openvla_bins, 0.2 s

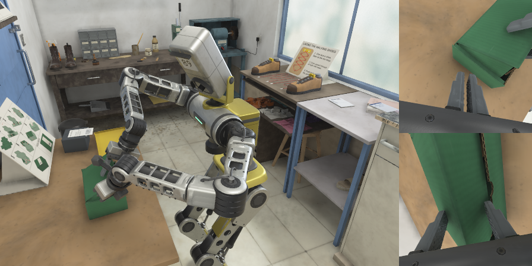R -326 155 1034, -48 85 21, 78 30 55, 58. L -304 205 905, -50 52 69, 62 -35 71, 6. Base. Camera 1563, -1 -88 -48

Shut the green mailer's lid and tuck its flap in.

134 129 134 142 142 102 174 119 124 119 125 173 143 0 128 128 128
